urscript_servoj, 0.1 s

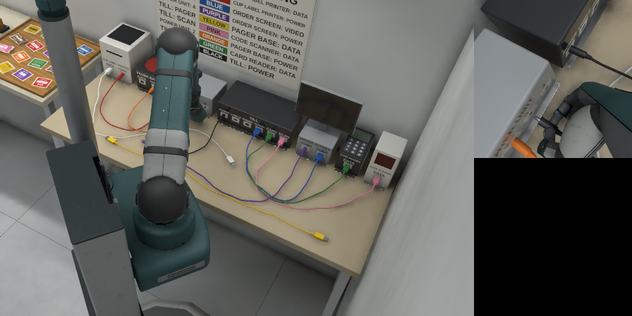R joints -63 53 99 3 125, 330 564 877, -14 81 -57, 51 -44 -74, 1, tips 20 35 106, 19 56 107, 6 45 62. Torso joints 711. Base. Camera -119 -630 2039, 33 59 -74, 90 -42 6
servoj([-1.0938, 0.9236, 1.7209, 0.0495, 2.1814])
rq_move(253)
set_thumb([0.020, 0.035, 0.106])
set_index([0.019, 0.056, 0.107])
set_middle([0.006, 0.045, 0.062])
set_torso([0.711])
set_base([0.000, 0.000, 0.0000])

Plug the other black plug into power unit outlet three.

servoj([-1.0901, 0.9327, 1.6999, 0.0534, 2.1848])
rq_move(255)
set_thumb([0.020, 0.042, 0.103])
set_index([0.021, 0.046, 0.102])
set_base([0.000, 0.000, -0.0004])
